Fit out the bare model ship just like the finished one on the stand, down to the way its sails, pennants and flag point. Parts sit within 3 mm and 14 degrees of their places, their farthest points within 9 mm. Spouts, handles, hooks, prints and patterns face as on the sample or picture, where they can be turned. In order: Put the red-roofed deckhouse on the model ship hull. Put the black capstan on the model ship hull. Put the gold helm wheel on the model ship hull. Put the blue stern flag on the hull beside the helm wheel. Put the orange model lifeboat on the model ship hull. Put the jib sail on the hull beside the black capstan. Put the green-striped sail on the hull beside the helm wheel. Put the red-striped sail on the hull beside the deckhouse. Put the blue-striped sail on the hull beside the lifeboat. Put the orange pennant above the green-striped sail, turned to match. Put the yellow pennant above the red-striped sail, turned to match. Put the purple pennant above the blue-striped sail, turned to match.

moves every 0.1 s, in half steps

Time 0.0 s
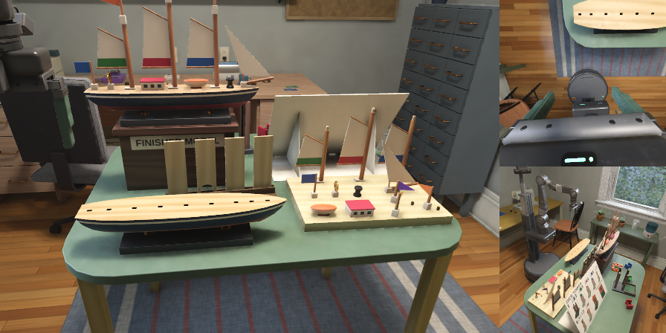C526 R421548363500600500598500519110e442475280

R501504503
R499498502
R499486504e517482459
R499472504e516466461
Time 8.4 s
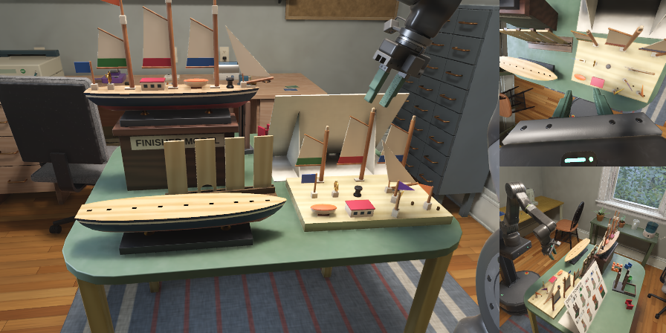C526 R574555443466594506587529540040e571463362

R479580527498464485500
R481580528498464485500
R485580529501464484500
R485582529501464484500
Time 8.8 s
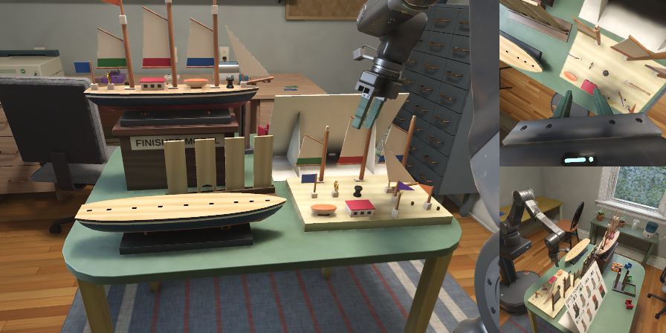C526 R570572449477597498576519562040e566472374

R487582527503466484500
R493584529504466487500
R501588530505464485500
R512594529505464485500
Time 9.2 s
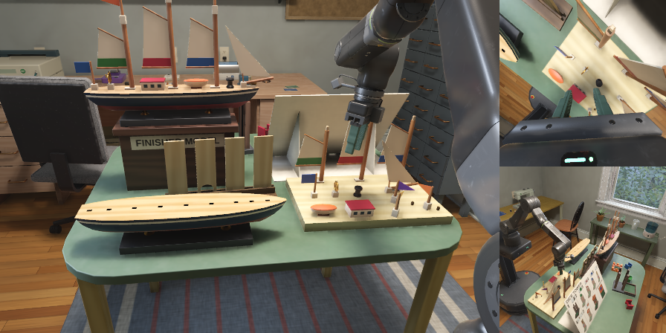C526 R570590454489599495558510580040e562483384

R521596527507464485500
R532594525508466488500
R540590519507470490500
R536574513505478491500
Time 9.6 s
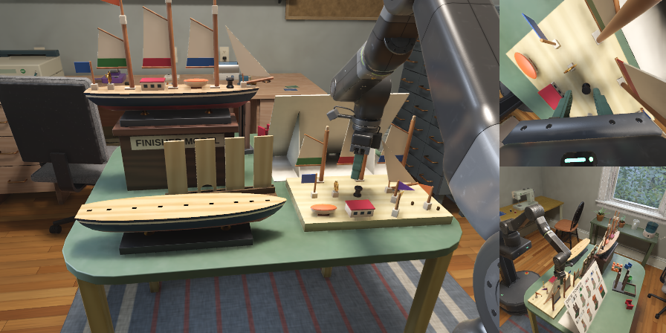C526 R577609458498600498538502592040e562494392

R522554509504488495500
R511530505503494497500
hold
hold
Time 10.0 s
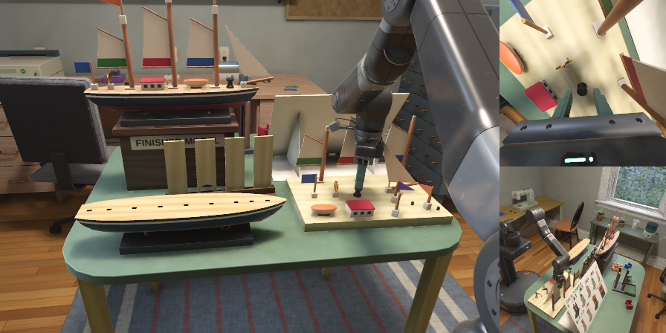C526 R579614459500600500534500594040e563498395

hold
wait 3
R499516504
R499528502
R499538502
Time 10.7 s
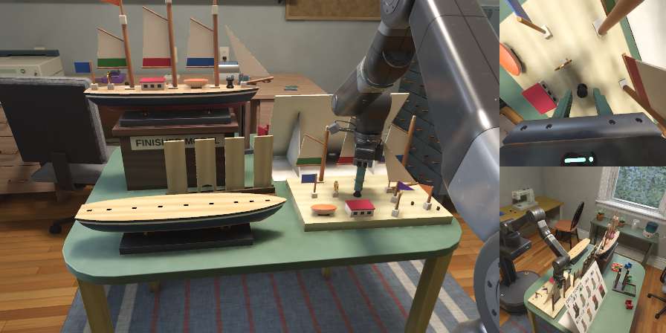C526 R579617458500600500534500594040e563499396

R499540502
R499534504
R499522504
R499514504
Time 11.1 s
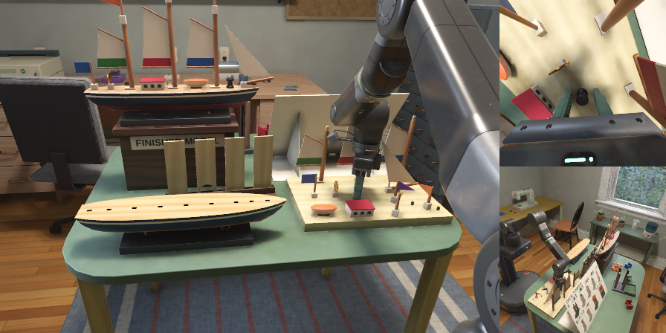C526 R579623458500600500534500594040e563503398

hold
hold
R499504504500500500460
hold
hold
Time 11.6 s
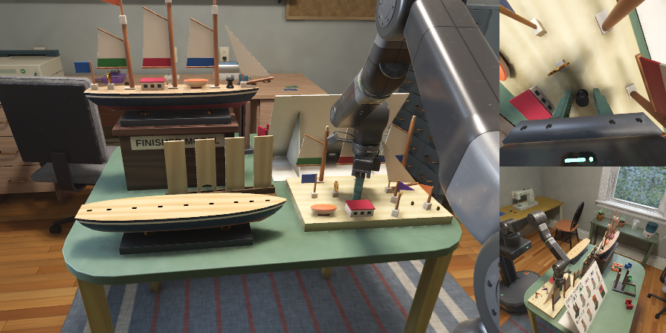C526 R579624458500600500534500594031e563504398

hold
hold
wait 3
R501494504
R501482504
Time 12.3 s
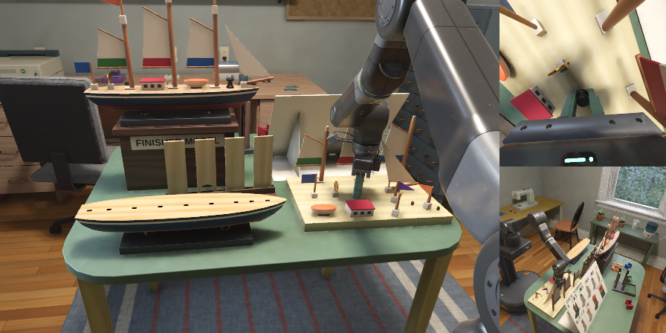C526 R579623458500600500534500594021e563503398

R499466504
R497456501
R487446496
R471444487
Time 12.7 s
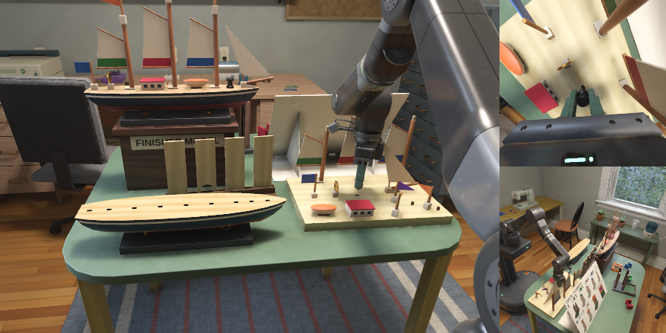C526 R578614458500600500534500594021e563497394

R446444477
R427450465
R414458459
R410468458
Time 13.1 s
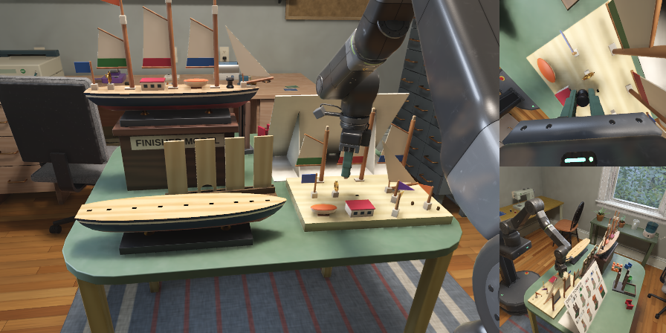C526 R564602450500600501534499594021e555485386

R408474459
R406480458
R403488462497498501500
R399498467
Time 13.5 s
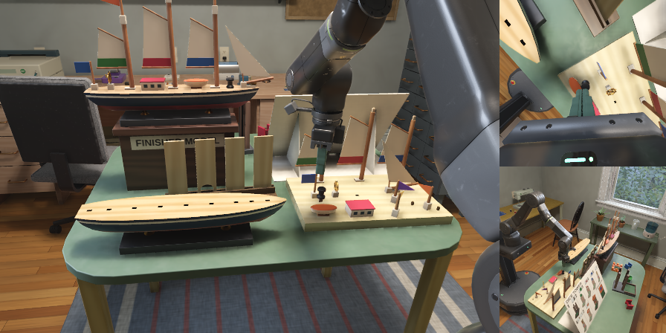C526 R544597441500600500534500594000e544478378

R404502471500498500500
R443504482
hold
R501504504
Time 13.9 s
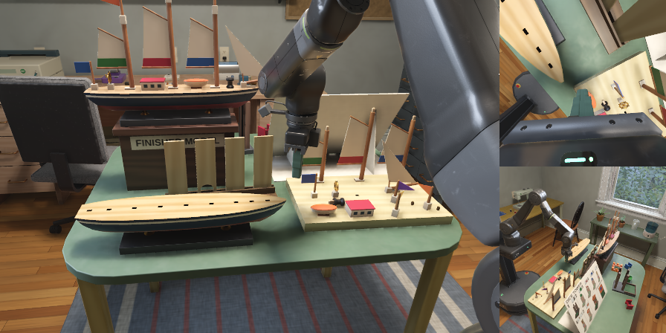C526 R531597436501600500533499594000e538477374

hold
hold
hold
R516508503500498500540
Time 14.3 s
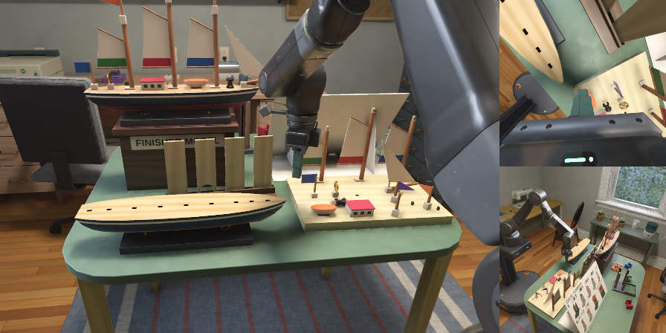C526 R531597436500600500533500594000e538477374

R533516502500494500540
R554526502500486500540
R570532505500480500540
R582534504500474500540
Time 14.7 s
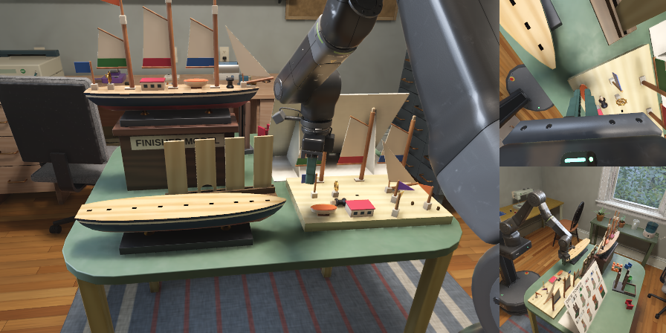C526 R542602436500600500524500597018e543478377

R589534504500470500540
R593532504500468500523
R591532503498468499500
R585532503498474499500
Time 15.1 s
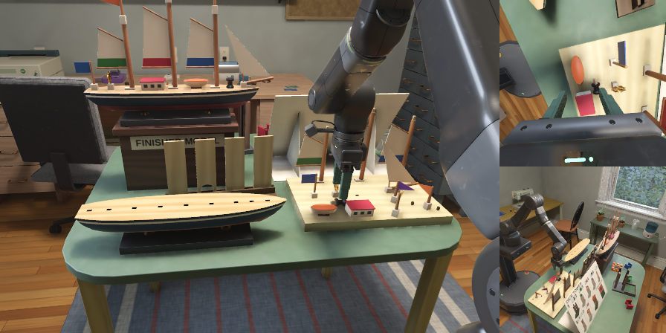C526 R561608436500600500501500600062e553481382

R572532503500480500500
R551530503501488498500
R530528503501496498500
R511518504
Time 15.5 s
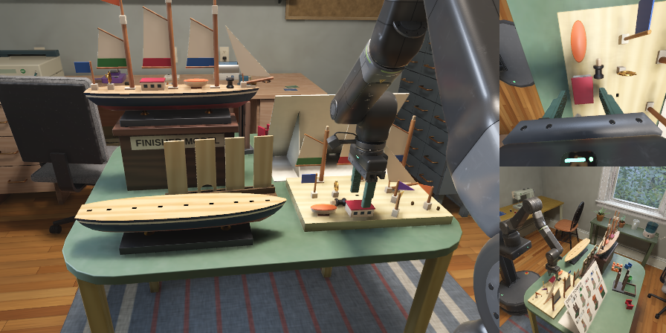C526 R573614436500600500491500600062e559485386

hold
hold
hold
R499520504
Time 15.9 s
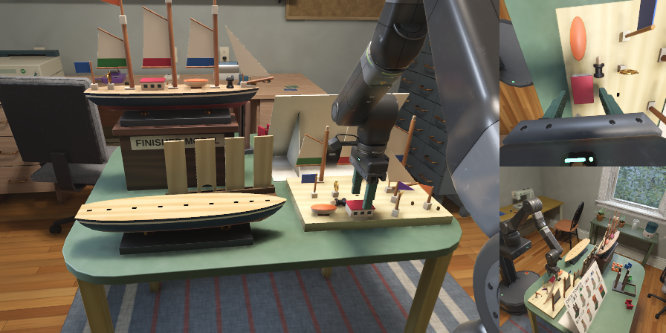C526 R574615436500600500492500600062e560485386

R499536504
R499540502
R499532502
R499520502
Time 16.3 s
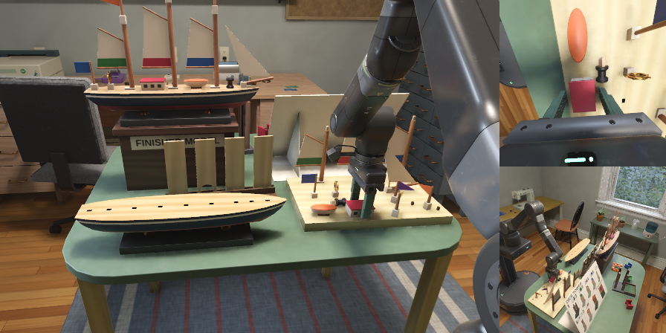C526 R574622436500600500492500600062e559489389

hold
hold
R499502502500500500460
R499502502500500500460
R499504504500500500460
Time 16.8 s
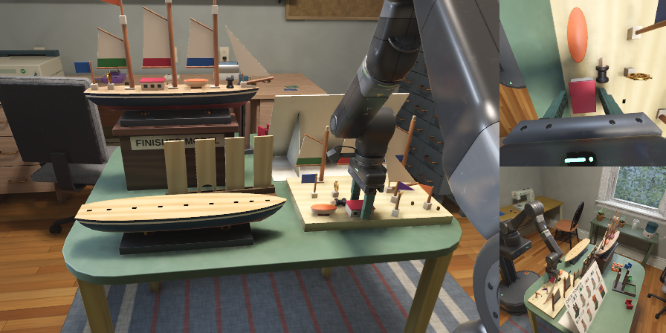C526 R574622436500600500492500600050e559490389

R499504504
R499504502498500499460
R499504502500500500490
R499504504500500500490
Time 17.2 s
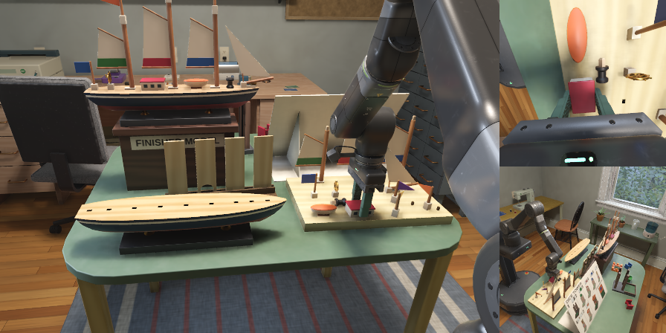C526 R574622436500600500492500600043e559490390

R499504504500500500490
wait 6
R501504503
hold
hold
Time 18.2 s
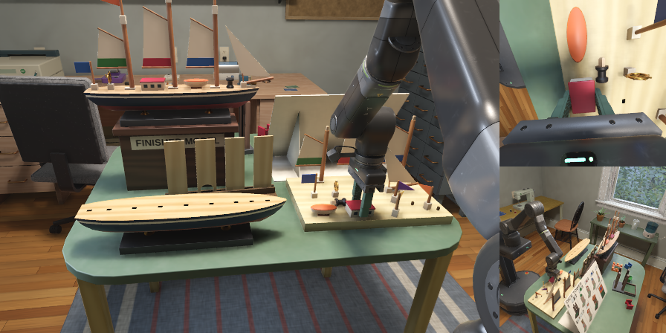C526 R574622436500600500492500600043e560490390

hold
R499496504
R499484504
R499466504
R497458501
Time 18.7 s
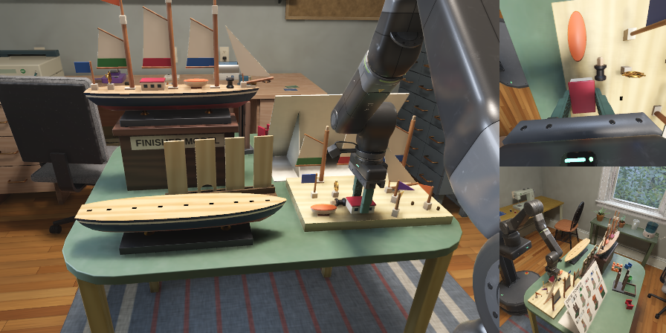C526 R574618436500600500492500600043e560487388

R482456499
R461458498
R435460495
R413462492
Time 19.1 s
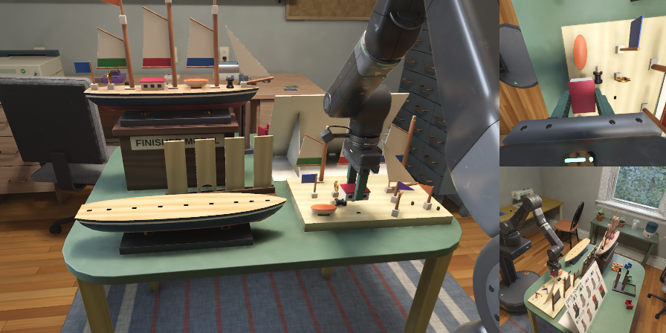C526 R566608435500600500492500600043e555481382

R399464490
R395468488498498499500
R395472488
R393474488499498502500
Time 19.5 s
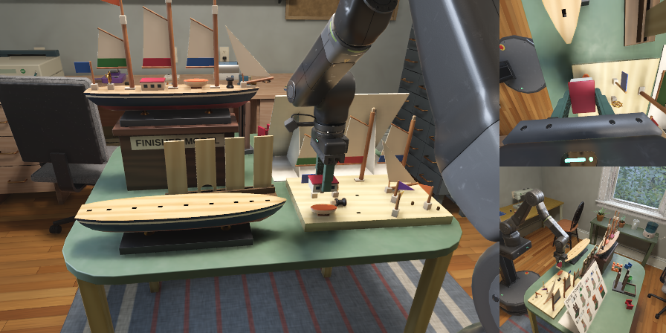C526 R544600432501600500491500600043e544476375

R393476488
R393480488
R392484490
R390488489
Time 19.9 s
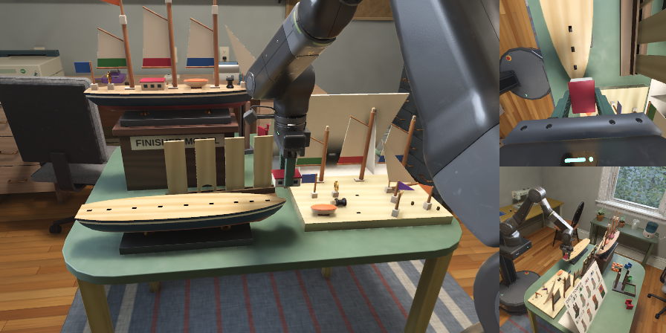C526 R521595429500600500490500600043e533474369

R390494489500498500500
R390500489
R391506487
R391508487
